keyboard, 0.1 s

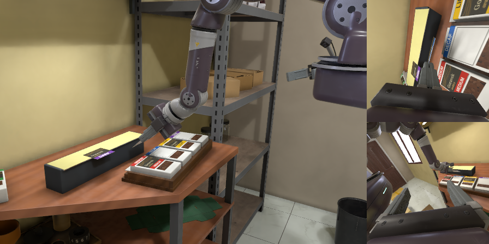R 369 111 945, -90 14 -42, -38 21 90, 94. L -113 317 921, -66 67 34, 61 74 -27, 0. Camera 439, 1 28 96, 100 -3 0

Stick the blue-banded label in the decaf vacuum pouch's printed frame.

L> d20 f5 w3 k1 q1 l1
